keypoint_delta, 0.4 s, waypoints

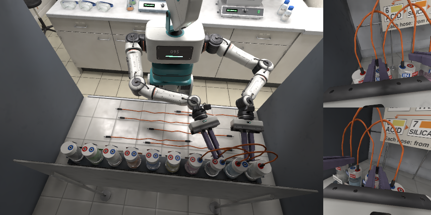R 244 705 225, 32 19 -93, -94 0 -33, 11. L 379 707 213, -11 19 -98, -99 1 11, 11. Base. Camera 907, 1 83 55, 100 -1 0

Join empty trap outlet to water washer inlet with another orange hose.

R502507495488498495508499503 L499506495512495497490496500 B500500500
